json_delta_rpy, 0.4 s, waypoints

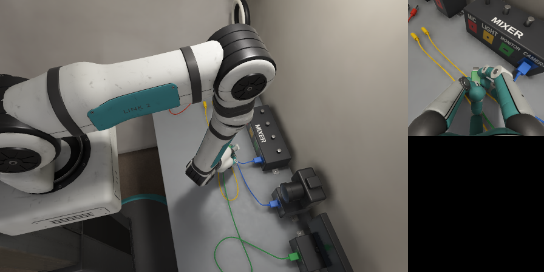R 482 148 56, 54 51 -67, 1 -80 -60, 19, tips 0 16 124, 18 -6 147, 11 11 145, 13 -17 91, -14 -7 144. Base. Camera 291 -268 936, 11 49 -87, 97 -23 0

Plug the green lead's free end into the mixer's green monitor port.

{"arm": {"position": {"x": 43.1, "y": 1.6, "z": -1.2}, "rotation": {"roll": 0.1, "pitch": -0.4, "yaw": -25.7}, "grip": 0.04, "thumb": {"thumb_x": 0.0, "thumb_y": 2.5, "thumb_z": -2.8}, "index": {"index_x": 0.1, "index_y": -0.1, "index_z": 0.0}, "middle": {"middle_x": -16.8, "middle_y": -14.1, "middle_z": -14.2}, "ring": {"ring_x": -0.4, "ring_y": 0.1, "ring_z": 1.9}, "little": {"little_x": 18.5, "little_y": 11.0, "little_z": -14.2}}, "base": {"forward": 0.2, "left": 0.0, "turn_left": 0.0}}
